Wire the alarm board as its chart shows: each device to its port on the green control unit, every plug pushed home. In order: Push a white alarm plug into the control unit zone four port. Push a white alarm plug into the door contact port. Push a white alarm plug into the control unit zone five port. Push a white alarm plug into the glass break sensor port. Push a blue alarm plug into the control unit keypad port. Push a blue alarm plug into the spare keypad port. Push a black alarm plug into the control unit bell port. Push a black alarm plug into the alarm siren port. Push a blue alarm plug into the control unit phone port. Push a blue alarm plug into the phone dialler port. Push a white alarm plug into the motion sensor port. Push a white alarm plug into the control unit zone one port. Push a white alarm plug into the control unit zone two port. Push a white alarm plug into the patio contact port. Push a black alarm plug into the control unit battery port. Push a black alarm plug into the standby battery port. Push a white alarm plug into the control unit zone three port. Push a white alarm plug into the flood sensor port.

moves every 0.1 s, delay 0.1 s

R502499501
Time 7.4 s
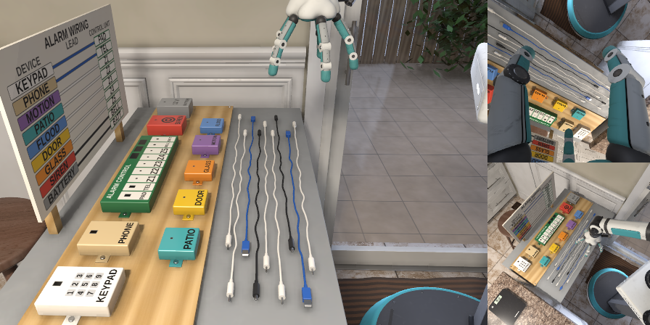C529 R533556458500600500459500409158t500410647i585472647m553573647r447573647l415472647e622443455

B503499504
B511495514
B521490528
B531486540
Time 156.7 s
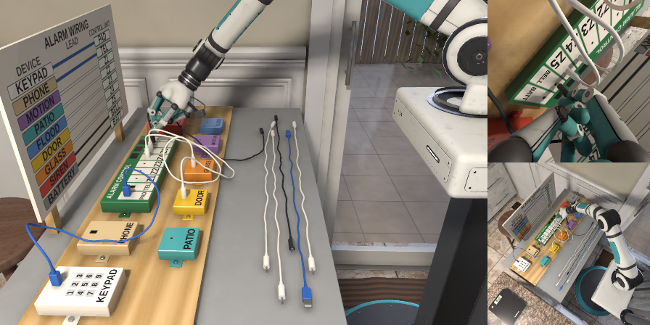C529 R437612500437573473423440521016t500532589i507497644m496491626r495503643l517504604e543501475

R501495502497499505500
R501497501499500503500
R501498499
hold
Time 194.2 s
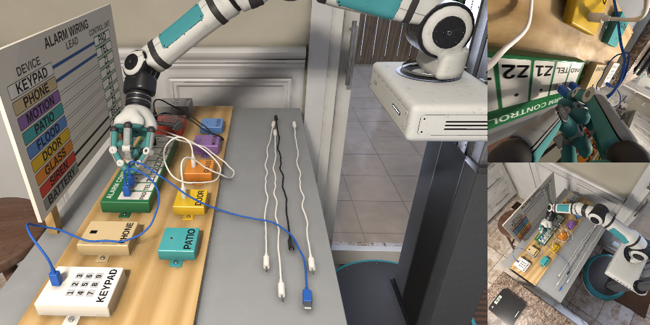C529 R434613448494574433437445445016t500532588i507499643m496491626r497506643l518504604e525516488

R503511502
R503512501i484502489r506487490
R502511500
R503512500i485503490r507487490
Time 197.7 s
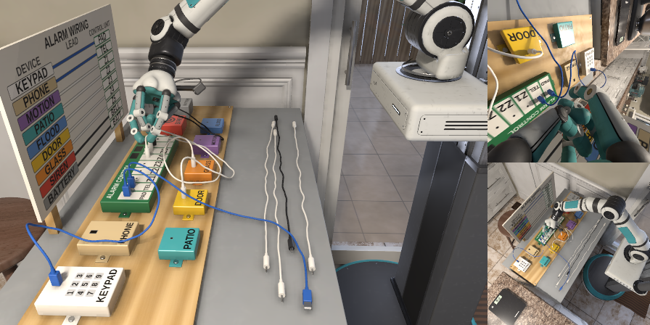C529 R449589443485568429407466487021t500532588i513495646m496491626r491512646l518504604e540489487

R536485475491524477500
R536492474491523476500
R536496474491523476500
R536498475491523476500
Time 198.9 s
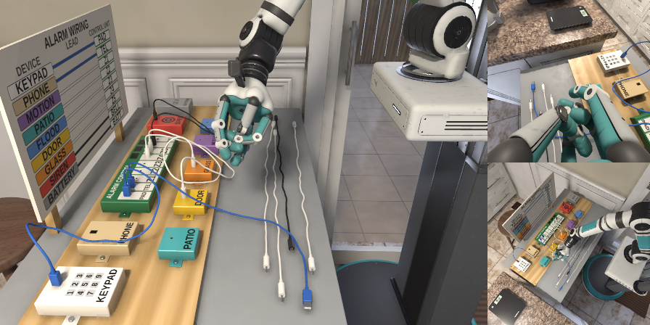C529 R496584407478564426468567567022t500532588i513495646m496491626r491512646l518504604e570465474

R535520475496521473500
R531528477497521473500
R528536479499521473500
R527541481501521474500
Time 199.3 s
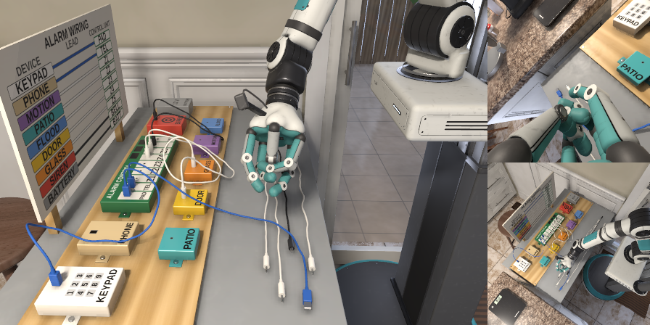C529 R511595396482569430520572566022t500532589i513495646m496491626r491512646l518504603e572466467

R527545481502520475500
R527546481503518477500
R523539484503511484500
R518529488503503491500
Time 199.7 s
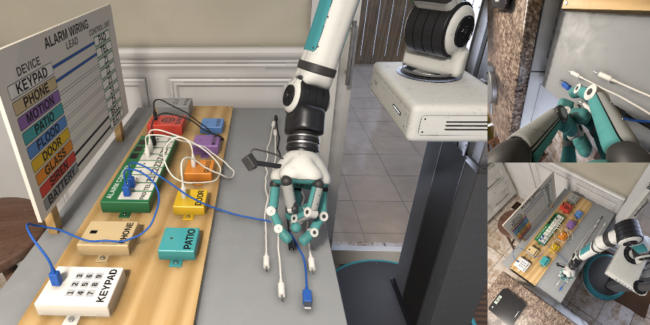C529 R523617386491577437563553556021t500532588i513495646m496491626r491512646l518504604e564476451

R511516494
R505506497501499499500
R502501500
hold
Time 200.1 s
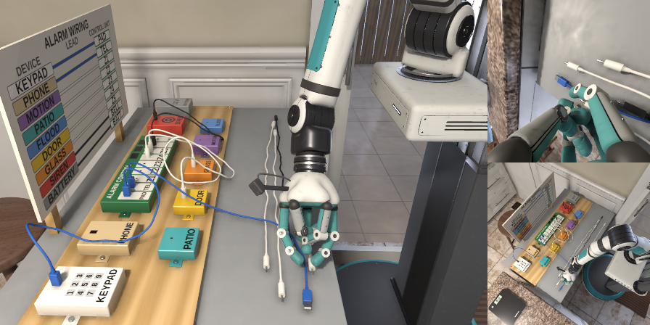C529 R526622384494579439565550558022t500532588i513495646m496491626r491512646l518504604e562479448

R501499501
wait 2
R500501498
R500505495
R499509491
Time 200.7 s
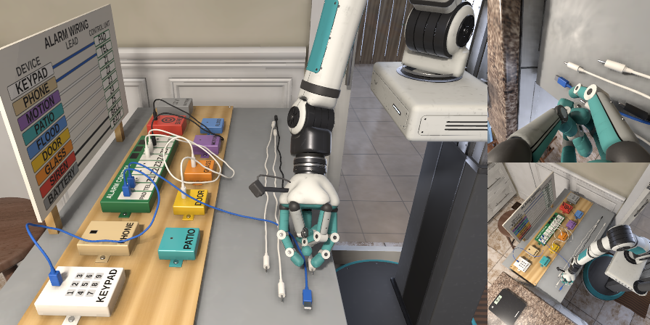C529 R526623384494579439565550558022t500532588i513495646m496491626r491512646l518504604e562479448

R498510489
R498509490
R499506493
R500506496
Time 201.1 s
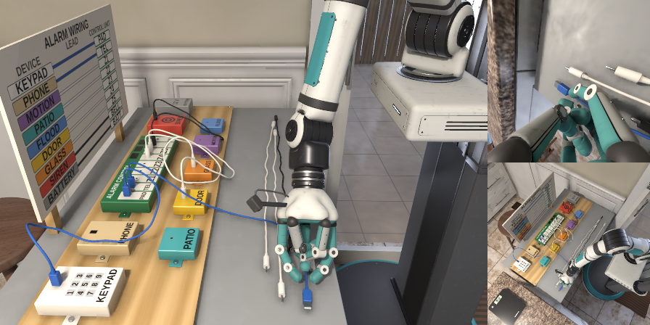C529 R525627379494579439565549558022t500532589i513495646m496491626r491512646l518504603e560484444

R501506497
R502505499
R503504500
hold
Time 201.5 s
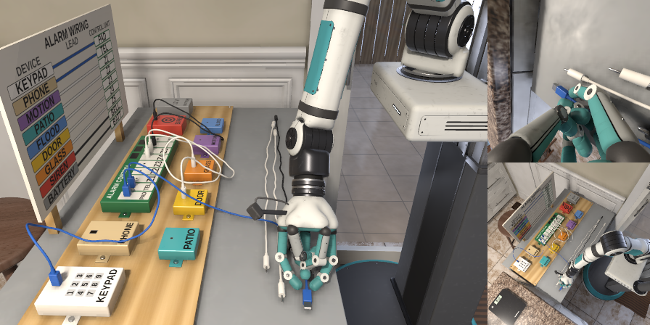C529 R525630378494579439565550558021t500532588i513495646m496491626r491511646l518504604e558486441

R502501501i501501501r500501501
Ri502502501r500502502
Ri503503502r500503503
Ri491506497r507494498
Ri485507489r511487489
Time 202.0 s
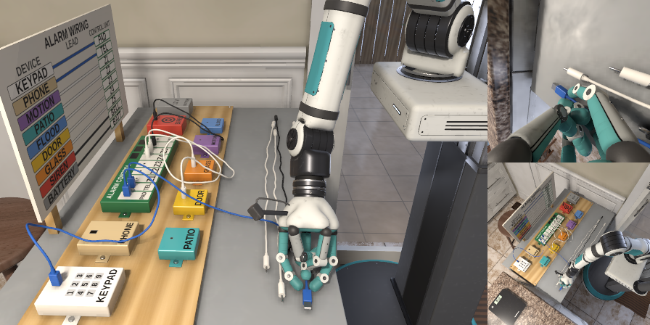C529 R526630378494579439565550558020t500532589i512495647m496491626r492509647l518504603e558486441

Ri487506491r510489490
Ri492505494r508493493
Ri494505495r507496495
R501498501
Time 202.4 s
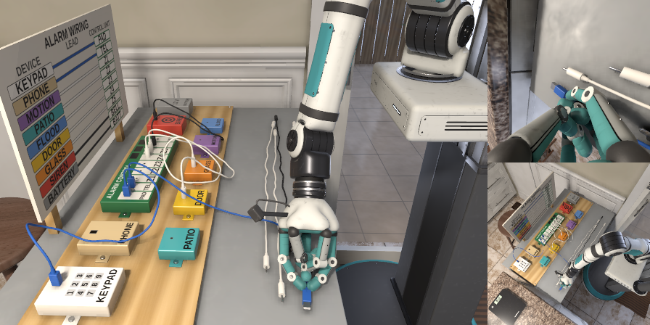C529 R526631378494579439565550558017t500532588i507497644m496491626r494505644l518504604e558487441

Ri494505495
hold
hold
hold
Ri485505489r510487489
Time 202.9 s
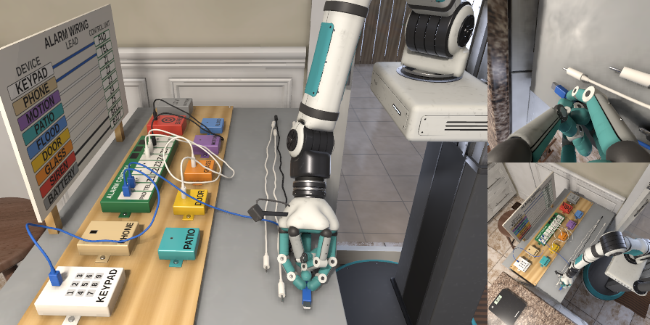C529 R526631378494579439565550558017t500532588i508497644m496491626r495506644l518504604e558487441

hold
Rr510488489
Ri487508490r511491490
Ri488508490
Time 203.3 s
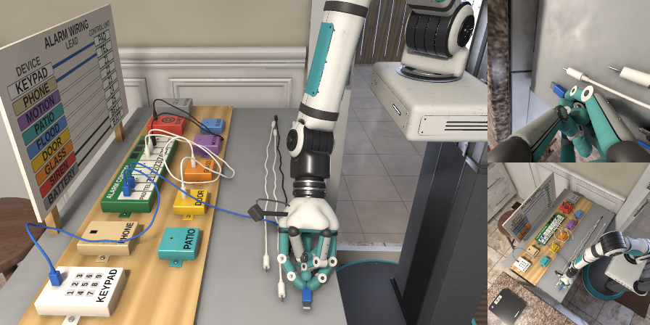C529 R526631378494579439565550558016t500532588i506495643m496491626r494503643l518504604e558487441

Rr511492491
hold
hold
hold
R501486505499500501500
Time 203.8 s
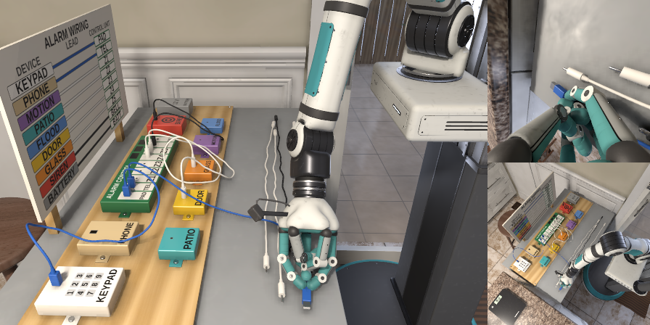C529 R526631378494579439565550558016t500532589i506495643m496491626r494503643l518504603e558487441

R500472509498499504500
R492459513496491512500
R482451514494483519500
R475451513494479523500
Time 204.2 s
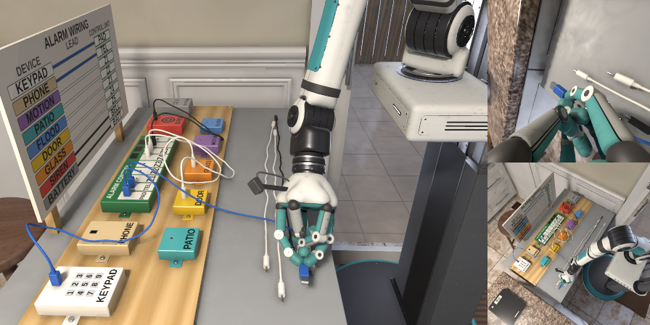C529 R523617381490575435552560561016t500532588i506495643m496491626r494503643l518504604e562479447

R473457510495478525500
R470464509496478526500
R467469510497479527500
R464477512498479527500
